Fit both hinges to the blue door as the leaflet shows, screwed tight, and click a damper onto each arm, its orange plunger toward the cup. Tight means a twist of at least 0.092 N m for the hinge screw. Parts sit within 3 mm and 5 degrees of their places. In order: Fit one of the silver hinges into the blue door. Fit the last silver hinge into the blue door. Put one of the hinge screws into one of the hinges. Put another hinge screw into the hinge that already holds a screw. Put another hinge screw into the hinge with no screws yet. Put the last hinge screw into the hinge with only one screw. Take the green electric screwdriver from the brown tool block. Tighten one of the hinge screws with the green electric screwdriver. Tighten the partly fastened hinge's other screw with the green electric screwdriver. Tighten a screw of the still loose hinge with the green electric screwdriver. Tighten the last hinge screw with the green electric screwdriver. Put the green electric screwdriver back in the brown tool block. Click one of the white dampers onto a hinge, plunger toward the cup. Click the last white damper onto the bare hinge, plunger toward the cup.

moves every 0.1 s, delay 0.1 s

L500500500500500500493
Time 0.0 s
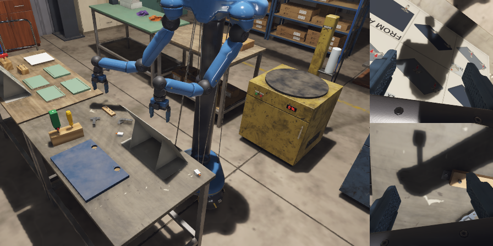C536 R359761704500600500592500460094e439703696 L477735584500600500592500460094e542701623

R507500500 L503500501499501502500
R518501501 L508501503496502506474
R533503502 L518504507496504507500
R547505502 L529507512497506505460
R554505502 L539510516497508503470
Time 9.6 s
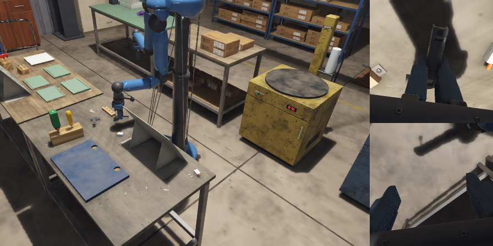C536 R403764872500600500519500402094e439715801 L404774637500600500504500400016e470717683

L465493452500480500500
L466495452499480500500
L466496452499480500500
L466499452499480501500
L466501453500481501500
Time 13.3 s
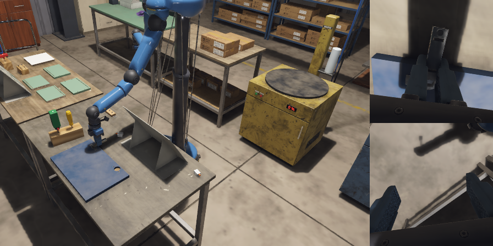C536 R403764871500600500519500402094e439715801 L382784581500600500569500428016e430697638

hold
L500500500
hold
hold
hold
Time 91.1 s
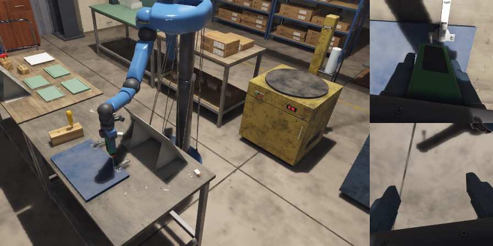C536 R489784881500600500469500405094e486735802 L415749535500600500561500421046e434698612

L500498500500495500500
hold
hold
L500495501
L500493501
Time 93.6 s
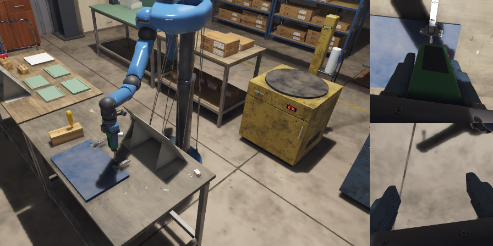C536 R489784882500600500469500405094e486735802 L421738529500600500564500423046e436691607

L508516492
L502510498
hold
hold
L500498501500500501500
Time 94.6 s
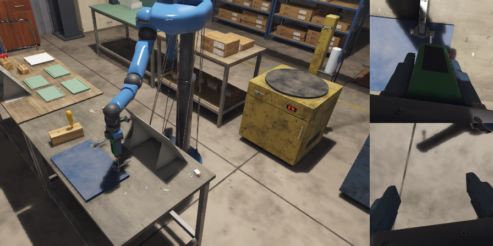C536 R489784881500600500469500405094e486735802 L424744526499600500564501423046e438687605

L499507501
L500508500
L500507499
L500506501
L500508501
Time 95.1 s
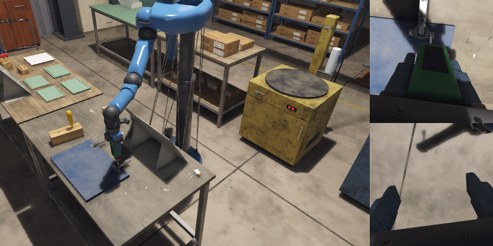C536 R489784882500600500469500405094e486735802 L424747526500600500564500423046e438686604

hold
L500509500
hold
L500509500
L500510501
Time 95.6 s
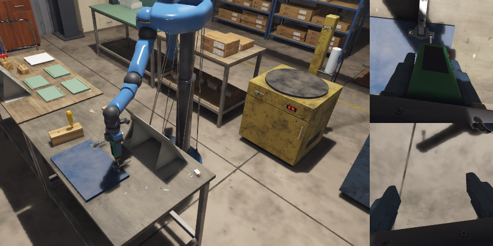C536 R489784882500600500469500405094e486735802 L424747526500600500564500423046e438686604

hold
hold
L500510500
hold
L500510500
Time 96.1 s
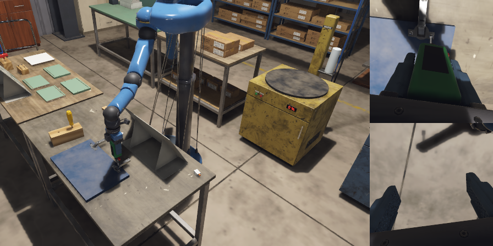C536 R489784882500600500469500405094e486735802 L424747526500600500564500423046e437686604

hold
L500510501
L500510501
L500510500
L500510500
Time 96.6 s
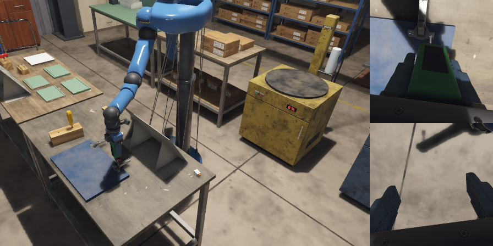C536 R489784882500600500469500405094e486735802 L424748526500600500564500423046e437686604

hold
L500510500
L500510501
L500510501
L500510501
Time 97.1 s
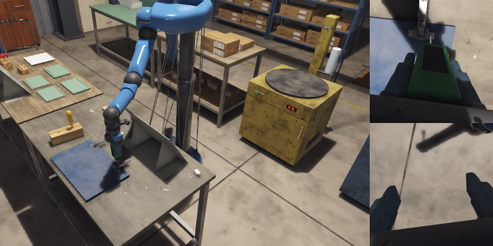C536 R489784882500600500469500405094e486735802 L424749526500600500564500423046e437686604

L500511500
hold
hold
L500511500
hold
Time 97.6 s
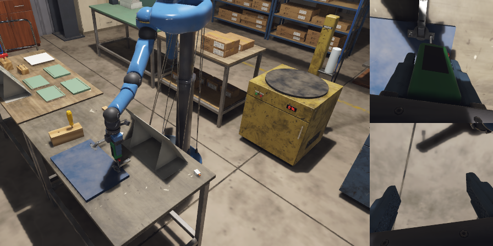C536 R489784882500600500469500405094e486735802 L424749526500600500564500423046e437685604

hold
L500509501
hold
hold
hold
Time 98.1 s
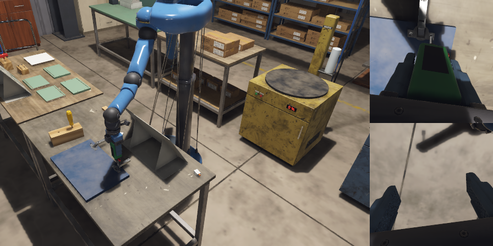C536 R489784882500600500469500405094e486735802 L424749526500600500565500424046e437685604

hold
hold
hold
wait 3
L500504500
L500499501
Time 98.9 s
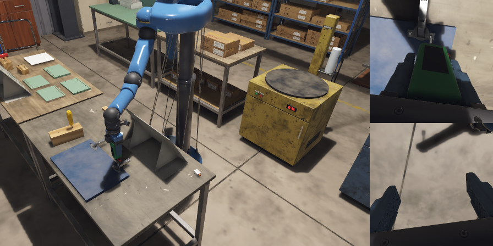C536 R489784882500600500469500405094e486735802 L424749526500600500566500424046e438686604

L500498501
L500498501500501500500
L500498501500498500500
L500498501500495500500
hold
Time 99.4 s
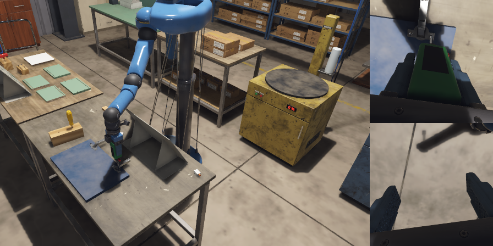C536 R489784881500600500469500405094e486735802 L424749526500600500567500426046e438687605

L500497500
L501495500
L501492501
hold
L500497500
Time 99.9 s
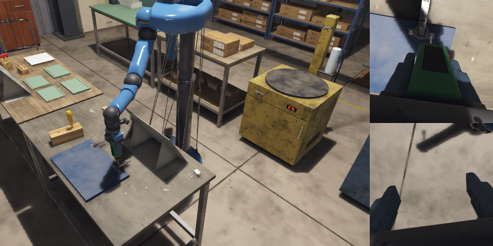C536 R489784881500600500469500405094e486735802 L424747526500600500569500427046e438687605

hold
hold
L500489500
L499479501
L496471503
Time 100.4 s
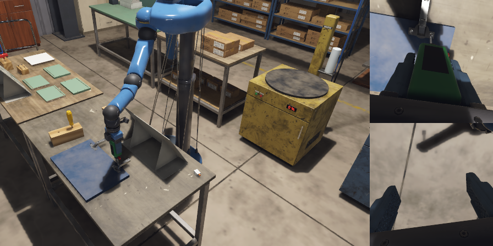C536 R489784881500600500469500405094e486735802 L424745526500600500569500427046e438687605

L491469505
L482476508
L472487512
L464497516
L462502517
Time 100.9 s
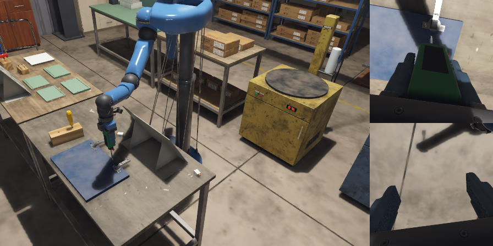C536 R489784881500600500469500405094e486735802 L414733530500600500569500427046e434688606

L470501513
L481497508
L492496505
hold
hold
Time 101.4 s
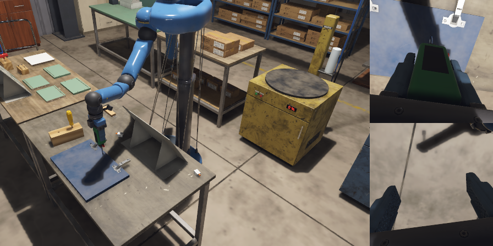C536 R489784881500600500469500405094e486735802 L402734535500600500569500427046e427691609

hold
hold
B503498501
B510495503
L500498501 B517490505
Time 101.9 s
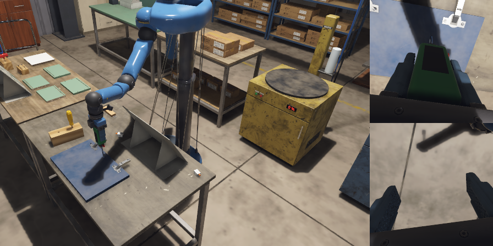C536 R488783882500600500469500405094e485735803 L403734535500600500569500428046e427691610

B524486507
B530483509
B535481510
B538479511
B540477512
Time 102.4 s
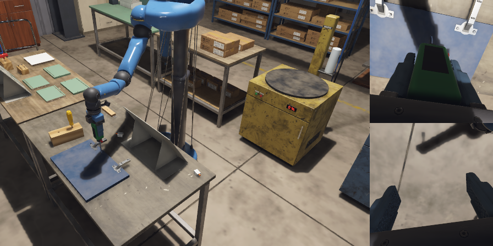C536 R471784895500600500472500404094e472735814 L396734546500600500571500430046e420691620

B541477512
B541477512
B540478512
B537479511
B534481510
